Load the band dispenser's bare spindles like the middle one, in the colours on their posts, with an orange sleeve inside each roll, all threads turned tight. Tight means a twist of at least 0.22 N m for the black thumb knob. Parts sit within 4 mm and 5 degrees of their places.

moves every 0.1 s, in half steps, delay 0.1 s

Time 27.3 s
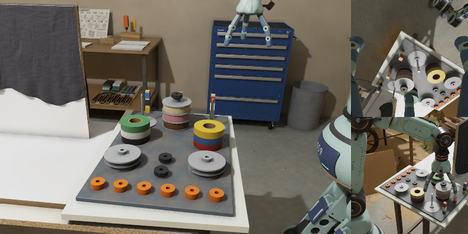C524 R563548528500600500492500400142t500418647i571541647m429541647e620456470

hold
B505502500
B517507500
B531512500
B541515500
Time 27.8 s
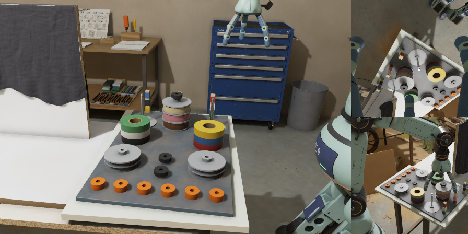C524 R554548526499600500492500400142t500418647i571541647m429541647e613456468

B541515500
B531512500
B515506500
hold
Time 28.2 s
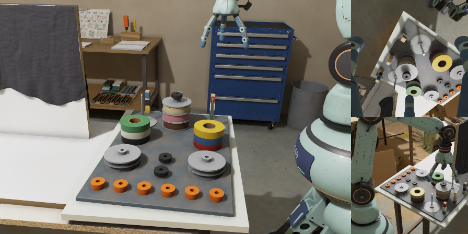C524 R541549522500600500492500400142t500418647i571541647m429541647e599456464

hold
hold
hold
hold
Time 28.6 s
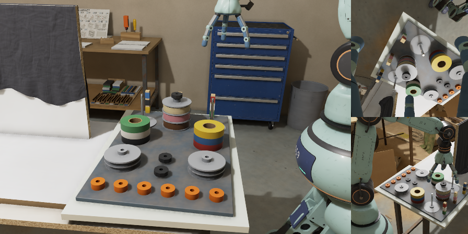C524 R542548522500600500492500400142t500418647i571541647m429541647e600456464

hold
hold
R498506488t500509500i492495500m508495500
R495512472499498498500t500512500i490494500m510494500
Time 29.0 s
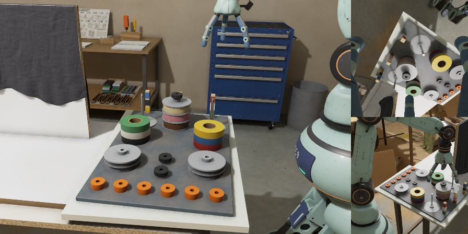C524 R542549521500600500493500400137t500423647i566538647m434538647e600456463

R494520451499496498500t500511500i490495500m510495500
R495528434500496500500t500508499i491495499m509495499
R491530425500496500500t500506500i491495500m509495500
R491532423498494501500t500505500i491494500m509494500
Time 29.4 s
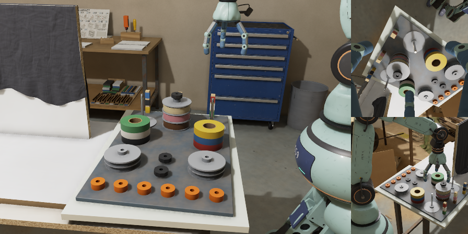C524 R540555506501600501496501400111t500434647i554532647m446532647e602455459

R491532423498494501500t500506500i490494500m510494500
R491534423498496501500t500507500i490494500m510494500
R491534423500496500500t500508500i490495500m510495500
R491532425500494500500t500508500i490494500m510494500
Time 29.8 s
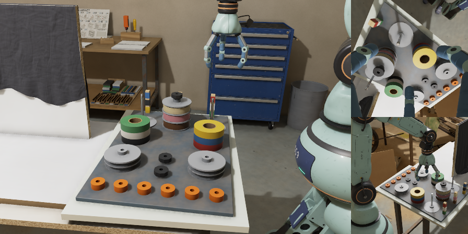C524 R538562492500600500499500400091t500441647i544526647m456526647e604455456

R491532425498494501500t500508500i490494500m510494500
R491532425498496501500t500508500i490494500m510494500
R491534423498496501500t500509500i489494500m511494500
R491532423498494501500t500511500i490494500m510494500
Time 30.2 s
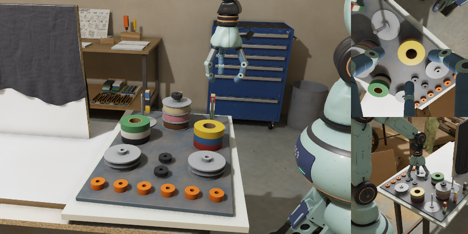C524 R536569475500600500503500400066t500452647i533519647m467519647e603455454

R491532423498494501500t500512500i495497500m505497500
R491532425500494500500t500512500i496498500m504498500
R491534423t500509500i499499500m501499500
R489532424498496501500t500506498i489494496m511494496
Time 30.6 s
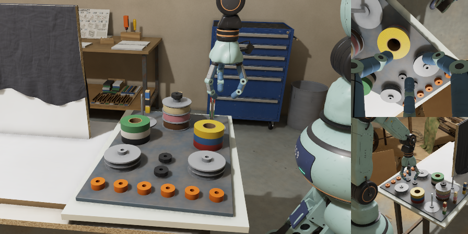C524 R534576459501600501507501400047t500466647i527515647m473515647e598456453

R491532425498494501500t500504500i499500500m501500500
R491534425498494501500t500507498i492496497m508496497
R491534423498494501500t500513496i487492494m513492494
R489532424498496501500t500500501i503502501m497502501
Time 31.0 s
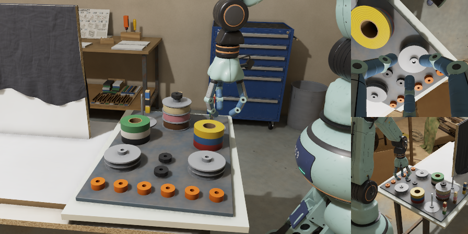C524 R532583442500600501511501401028t500474645i518511644m482511644e591458449

R491532423498496501500t500496502i508504503
R491534425498494501500m489506504
R489534425498494501500
R489536425498496501500
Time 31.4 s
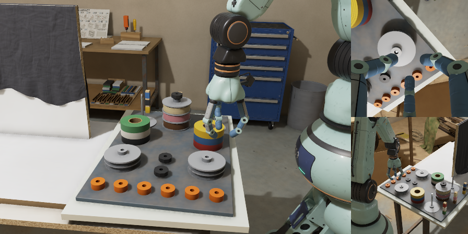C524 R529592423500600500515500401042t500471647i525514647m475514646e582462443

R490538427498496501500
R491542429500494500500
R492546433
R495550441498496501500
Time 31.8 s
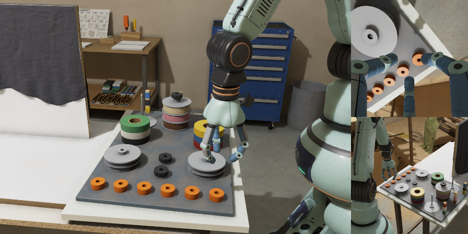C524 R527601408500600501518501402042t500470647i525514647m475515646e573468434

R496542463
R498532482
R498518494
hold
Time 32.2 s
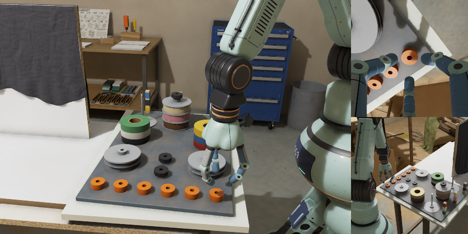C524 R527607404500600500519500402042t500470647i525514647m475515646e568472429

hold
hold
R499510498
R497522497
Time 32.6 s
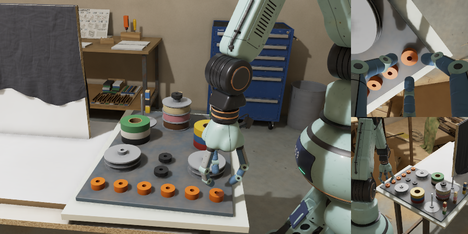C524 R527609404500600500519500402042t500470647i526514647m475515646e568473429

R495538498
R495546498t500505500i495498500m504498500
R497540497
R497526499t500505500i495497500m504498500
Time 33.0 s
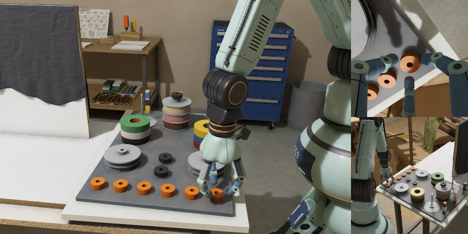C524 R526617404500600500519500402035t500475647i522513647m477513646e562478426

R500512500t500505500i495497500m504498500
Rt500505500i496497500m504498500
Rt500501500i499499500m501500500
Rt500504498i494496497m505497498
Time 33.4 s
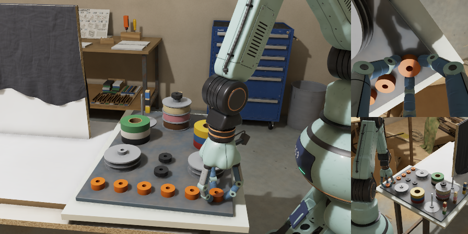C524 R526618404500600500519500402031t500477647i520512647m479513647e561479426

Rt500508496i489493494m510493495
R501488502t500511495i485492492m514491493
R500474506i487492493
R501458529m513493494
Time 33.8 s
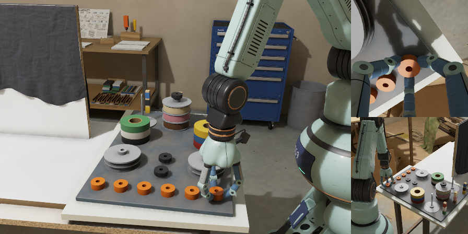C524 R526615404500600500519500402028t500478646i518511646m480511646e563477427

R505450558i488492494
R506448587
R509450607
R510454615
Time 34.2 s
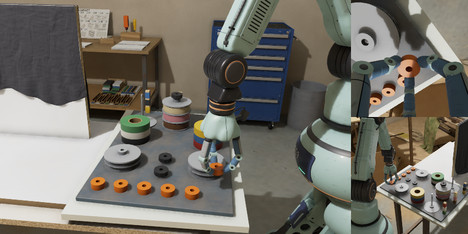C524 R527604421500600499519499402028t500478646i518511646m480512646e571468438

R508454618
R508456616
R508454618
R509454619
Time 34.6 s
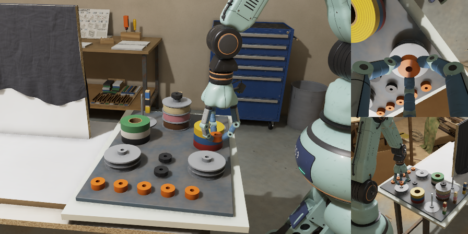C524 R529593450500600499519499402028t500478646i518511646m480512646e581462450

R508454616
R508454616
R508454618i489491495
R506454618
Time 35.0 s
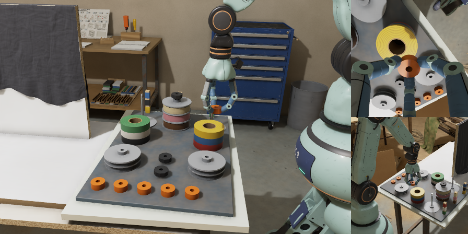C524 R531584472500600499519499402028t500478646i518511646m480512646e589459457

R506454618
R507460607
R506464597
R504480575
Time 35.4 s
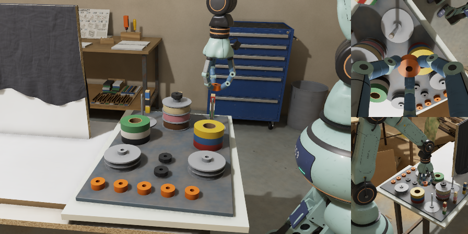C524 R533575497500600499519500402028t500478646i519511646m481512646e592458462

R503498552
R500514525
R499520509
hold
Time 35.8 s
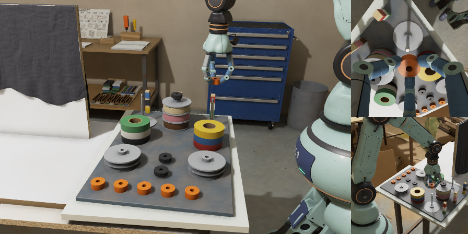C524 R534577502500600500519500402028t500478646i519511646m481512646e590459465

R500504500
Ri487492494m511492494
hold
R500502500
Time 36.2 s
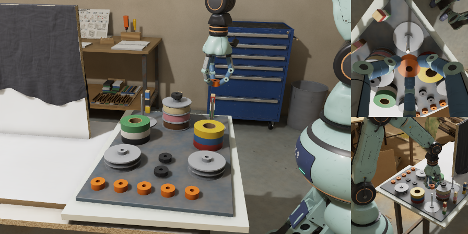C524 R534577502500600500519500402028t500478646i519511646m480511646e590459465

R498510501
R498522501
R499536503
R499546503
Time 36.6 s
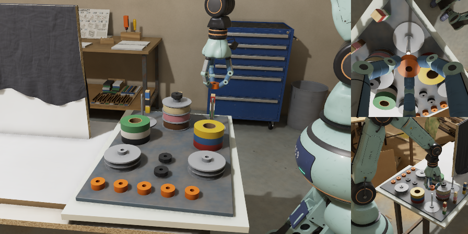C524 R533582502500600500519500402028t500477646i518511646m480511646e587461467

R498540501
R500526500
R500512500
hold
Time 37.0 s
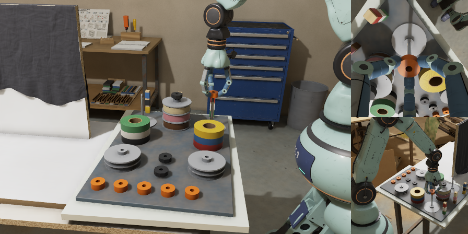C524 R533588503500600500519500402028t500477646i518511646m480511646e583463469

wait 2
R500502500
R500506500i489491494
R500510500
R500510500
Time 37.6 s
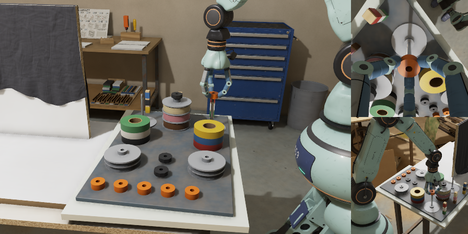C524 R533589502500600500519500402028t500477646i519511646m480511646e582463470

R500510500
R500510500
R500510500
R502510499
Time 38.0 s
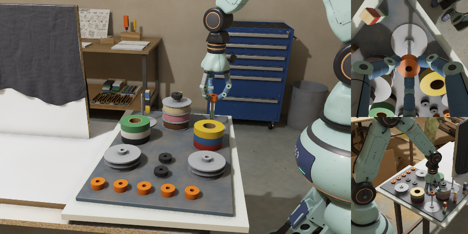C524 R533591503500600500519500402028t500477646i519510646m480511646e581464470

R502510499
R500510500
R500508500
hold
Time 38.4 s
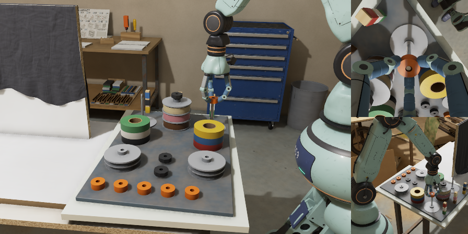C524 R533594502500600500519500402028t500477646i519510646m480511646e580465471

hold
hold
R500510500
R500522500
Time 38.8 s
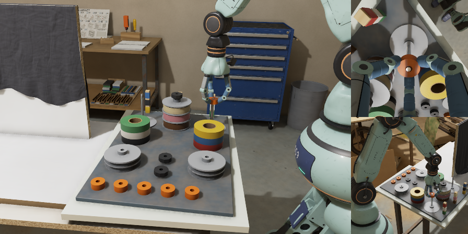C524 R533595502500600500519500402028t500477646i519510646m480511646e579465471

R498544501
R498560501
R498568501
R500564500
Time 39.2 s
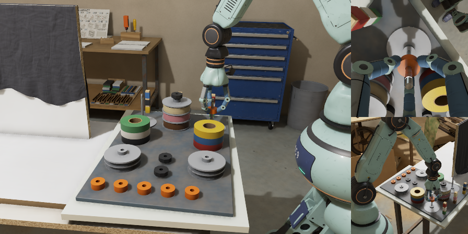C524 R533606503500600500519500402028t500477646i519510646m480511646e572471476

R500550500
R500532500t500509497i491494496m508494497
R500516500t500503499i497498499m503498499
Rt500499500i501500500m499501500
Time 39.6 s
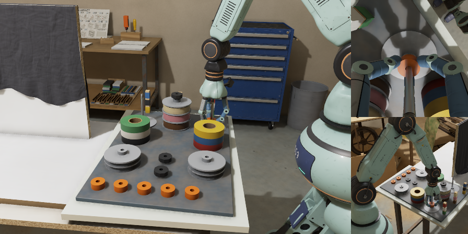C524 R533614503500600500519500402029t500477647i519511646m480511646e567475479

Rt500497500i503501500m498502500
R500500500t500495500i504502500m496502500
Rt500495500i506504500m495503500
Rm497502500
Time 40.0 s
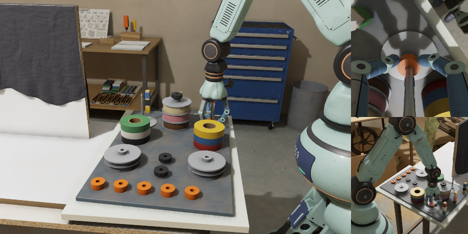C524 R533614503500600500519500402038t500472647i523513647m476514646e567475479

R500498500i503502500
R500486500
R500468500t500494500i505503500m495503501
R500438500t500482500i515509500m484509501
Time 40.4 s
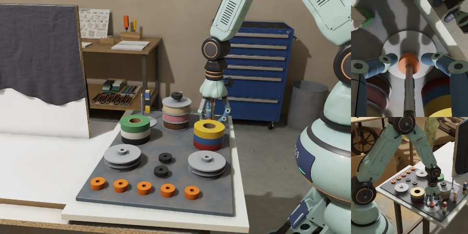C524 R533611503500600500519500402045t500469647i527515647m474515646e569473478

R498412501t500472500i525514500m475515500
R490402497t500477500i521512500m478512500
R476406491
R440428478
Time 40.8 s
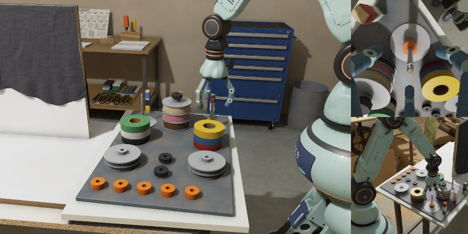C524 R531591502500600501519501402099t500442647i550528647m450528647e580464470

R402452468
R381480460
R373496457
R373504457
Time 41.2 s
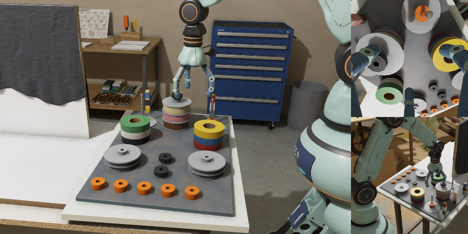C524 R504585493501600501519500402102t500441647i551529647m449529647e571469468

R371506455
R373508455
R375512456
R392530463
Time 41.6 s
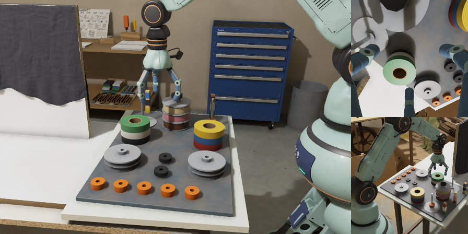C524 R480586484501600500519500402102t500441647i551529647m449529647e554483466

R419546473
R452546484
R481536494
R496520499
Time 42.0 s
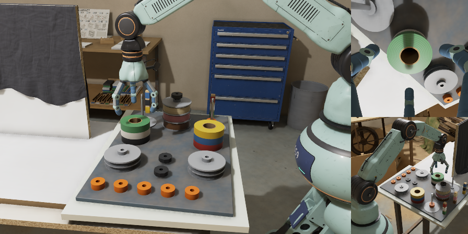C524 R468595480501600500519500402102t500441647i551529647m449529647e544494465

hold
hold
hold
R502510499
R502522499t500506500i496498500m504498500
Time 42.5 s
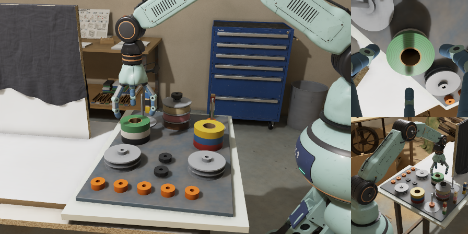C524 R468596480500600500519500402102t500441647i551529647m449529647e544495465

R501538497
R501544496
R501538497i496498500m504498500
R500524500i496498500m504498500
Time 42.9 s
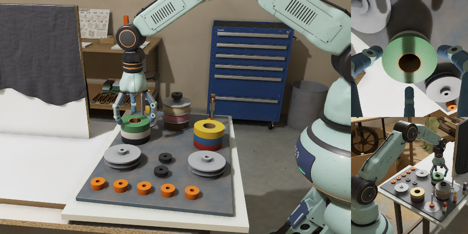C524 R468604480500600500519500402093t500446647i548527647m452527647e542498465

R500512500t500496500i496498500m504498500
R500506500t500499500i498499500m502499500
Rt500505499i491495499m509495499
Rt500513499i484491498m516491498
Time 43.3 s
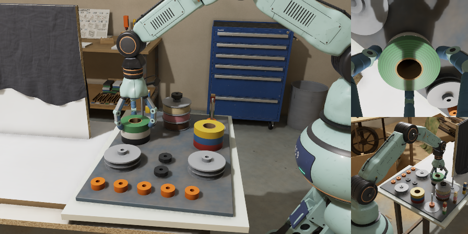C524 R468606480500600500519500402089t500446647i545526647m455526647e541499465

R500498500t500513499i482490498m518490498
R500488500i483490498
R500472500m517491498
R505448502t500512499
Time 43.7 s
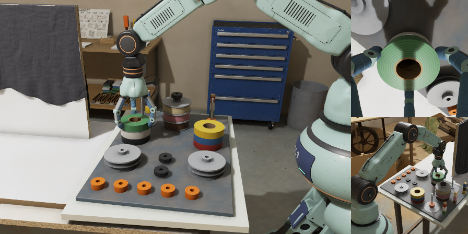C524 R468604480500600500519500402087t500447647i544525647m455525647e542498465

R515426506i483491498
R544422517
R575428527
R598444534
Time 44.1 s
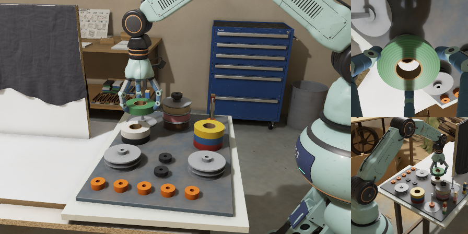C524 R477588483499600500519500402087t500447647i544525647m455525647e552485466

R610460537
R615470539
R615472541
R613472542
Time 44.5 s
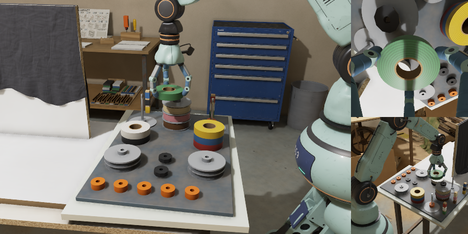C524 R504580492499600500519500402087t500447647i544525647m455525647e570470467

R615474541
R613484540
R606496538
R584522530
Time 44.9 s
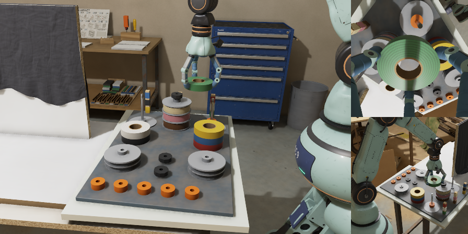C524 R525577500499600500519500402087t500447647i544525647m455525647e586461466

R555552519
R529584509i482492497
R508602504
R500598500
